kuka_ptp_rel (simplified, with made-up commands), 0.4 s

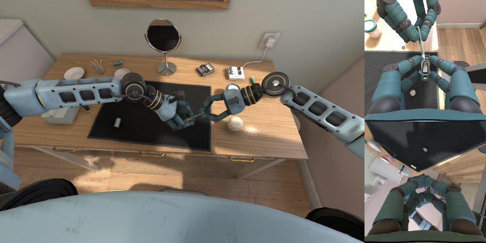R joints 51 53 -65 108 -66 57 -5, 415 -47 177, -12 81 -57, -80 -41 -43, 0, tips 19 -7 131, 19 6 130, -19 8 131, -19 -8 131. L joints 73 52 -93 119 -84 41 -124, 392 14 151, 0 -70 -71, -100 -1 0, 14, tips 19 15 130, 19 -15 130, -19 -17 130, -19 16 130. Torso joints 686. Base. Head 6 60. Camera 120 6 618, 49 5 -87, 10 -100 0

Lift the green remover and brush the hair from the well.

R: PTP_REL {A1 2.09, A2 10.21, A3 -8.61, A4 13.72, A5 -7.37, A6 -17.25, A7 53.93}
L: PTP_REL {A1 0.15, A2 0.02, A3 0.11, A4 0.04, A5 0.17, A6 0.16, A7 0.05}
L: GRIP(0.1)
SET_torso({t1 -1.6})
